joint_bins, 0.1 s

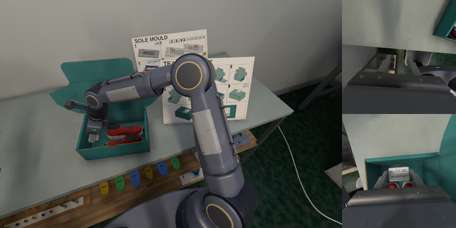R joints -20 51 23 82 -24 45 -27, 484 147 84, 9 41 -91, 98 -22 0, 59. L joints 9 -1 -8 96 -19 79 -15, 354 392 210, 0 0 -100, -1 -100 0, 45. Torso joints 471. Base. Head -21 50. Camera 44 -27 630, 59 -23 -77, -36 -93 0

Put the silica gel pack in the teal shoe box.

128 132 126 130 126 122 128 124 128 128 128 128 128 128 128 104 128 128 128 128 128 128
